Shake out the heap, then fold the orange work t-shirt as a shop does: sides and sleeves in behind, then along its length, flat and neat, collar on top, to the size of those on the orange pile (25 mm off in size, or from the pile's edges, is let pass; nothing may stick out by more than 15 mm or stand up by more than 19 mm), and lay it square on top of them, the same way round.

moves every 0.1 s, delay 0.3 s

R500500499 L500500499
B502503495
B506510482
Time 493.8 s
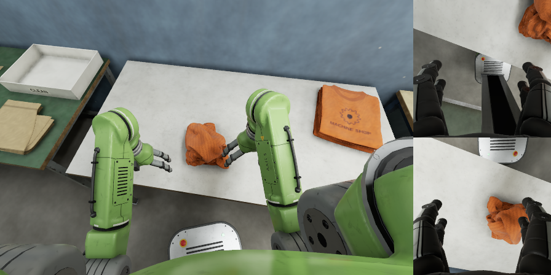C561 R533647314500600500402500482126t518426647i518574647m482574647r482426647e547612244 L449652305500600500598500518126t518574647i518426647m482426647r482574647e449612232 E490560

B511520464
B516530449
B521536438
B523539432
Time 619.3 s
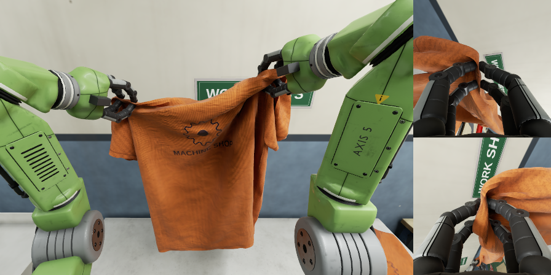C527 R536518360476531592525594475000t519496647i518511647m482505647r482495647e551575295 L451530361525531592533408522000t518499646i518484645m482487645r482502647e434587309 E500526

hold
hold
hold
hold
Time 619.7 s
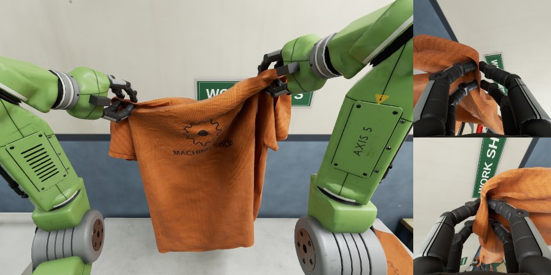C526 R536518360476531592525594475000t519496647i518511647m482505647r482495647e550575295 L451530361525531592533408522000t518499646i518484645m482487645r482502647e434587309 E500526

hold
hold
hold
hold
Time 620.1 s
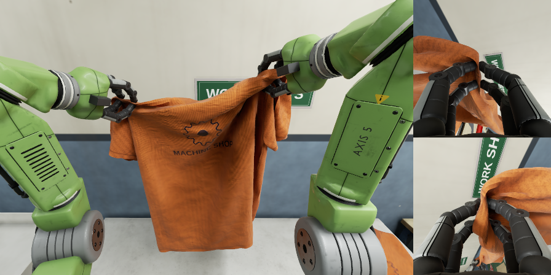C526 R536518360476531592525594475000t519496647i518511647m482505647r482495647e550575295 L451530361525531592533408522000t518499646i518484645m482487645r482502647e434587309 E500526

hold
hold
hold
hold
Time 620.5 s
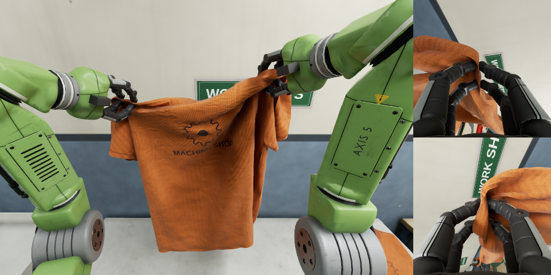C526 R536518360476531592525594475000t519496647i518511647m482505647r482495647e550575295 L451530361525531592533408522000t518499646i518484645m482487645r482502647e434587309 E500526

hold
hold
hold
hold
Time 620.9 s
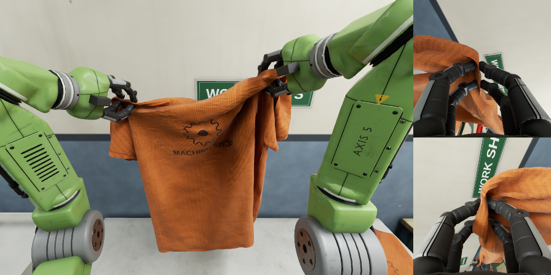C526 R536518360476531592525594475000t519496647i518511647m482505647r482495647e550575295 L451530361525531592533408522000t518499646i518484645m482487645r482502647e434587309 E500526

hold
hold
R495495498502499494500 L504509497501501504500
R489491498504498488500 L508518496501503508500e510519492
R486489498505497485500 L510523496501505510500
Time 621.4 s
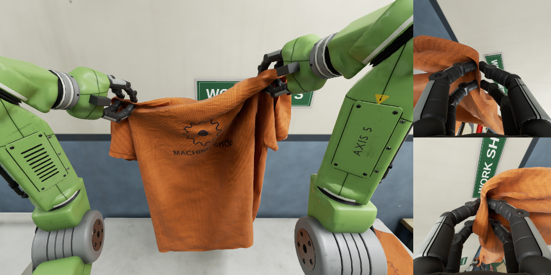C526 R536518360476531592525594475000t519496647i518511647m482505647r482495647e550575295 L451530361525531592533408522000t518499646i518484645m482487645r482502647e434587309 E500526

R486489498505497485500 L510523496502505510500t500471478i500543473m500541472r500459465
R486490498504497485500 L510524497502505510500t500485488i500530484m500529483r500473479
R486489498504498486500 L510523497501505510500t500514499i500503498m500500498r500507497
R486489498505498486500 L511523497501505510500t500531501i500480501m500478501r500533500
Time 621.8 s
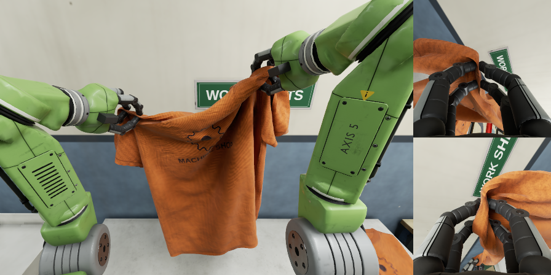C526 R531516360478530593540589481000t519496647i518511647m482505647r482495647e546573294 L454539360526533591544412519000t518499646i518484645m482487645r482502647e436594306 E500526

R486489498505497485500 L511523496501505511500t500537501i500473502m500471502r500536500
R487489498505497485500 L510523496501505511500t500526500i500476502m500476502r500529501
R487490498505497485500 L510522496501505510500t500510500i500490501m500490501r500512500
R487490498505497486500 L510523497502505510500t500501500i500498500m500498500r500503500
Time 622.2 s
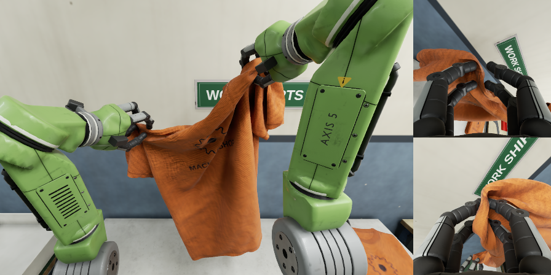C526 R525511360481529594559580487000t519496647i518511647m482505647r482495647e540570292 L458549359528534590557419513029t518522647i518477645m482478645r482520646e440603303 E500526

R487490498505497487500 L510522497501504509500i500501500
R492493498503499491500 L507514498501503506500
Le503503494
hold
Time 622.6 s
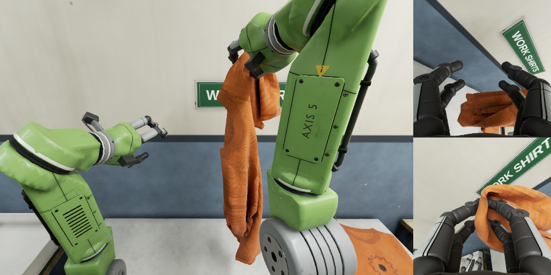C526 R520507361483527595575566495000t519496647i518511647m482505647r482495647e534567290 L462559358529536589569428507061t518539647i518461646m482462647r482538646e444612299 E500526

hold
hold
hold
hold
